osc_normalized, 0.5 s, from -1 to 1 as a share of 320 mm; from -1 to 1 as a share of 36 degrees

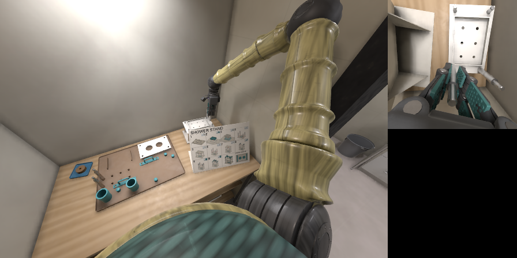R 680 -607 261, 0 2 -100, 85 -52 -1, 15. Base. Head -36 43. Camera 117 -50 828, 59 -42 -68, -58 -81 0

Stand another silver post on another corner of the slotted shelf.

[-0.004, -0.054, -0.103, -0.009, -0.002, -0.013, 1.00, 0.000, 0.000, 0.000, 0.000, 0.000]
